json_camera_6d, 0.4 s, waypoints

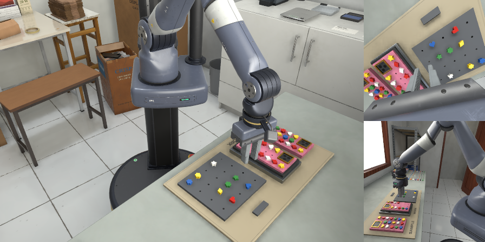R 187 98 847, 1 81 59, -87 29 -39, 22. Base. Camera 1470, -1 -81 -59
{"arm": {"position": [0.187, 0.098, 0.847], "rotation": [0.485, 0.510, -0.710, -0.874, 0.291, -0.388], "gripper": 0.022}, "base": [0.000, 0.000, 0.000]}

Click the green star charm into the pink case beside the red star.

{"arm": {"position": [0.151, 0.136, 0.834], "rotation": [0.535, 0.495, -0.684, -0.845, 0.322, -0.428], "gripper": 0.022}, "base": [0.000, 0.000, 0.000]}
